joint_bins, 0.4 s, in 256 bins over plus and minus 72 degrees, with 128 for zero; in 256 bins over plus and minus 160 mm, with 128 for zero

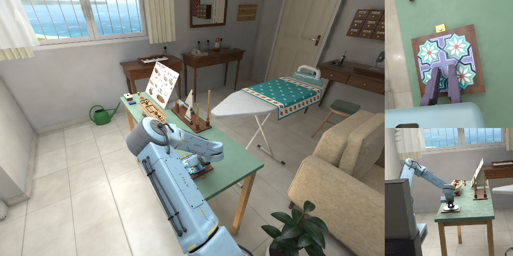R joints -11 62 -58 116 -42 -74 -98, 573 -223 54, 61 1 -79, 3 -100 0, 16. Torso joints 518. Base. Camera 16 139 723, 70 -42 -58, -51 -86 0

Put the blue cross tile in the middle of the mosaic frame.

128 130 129 128 131 130 128 43 128 128 128 128
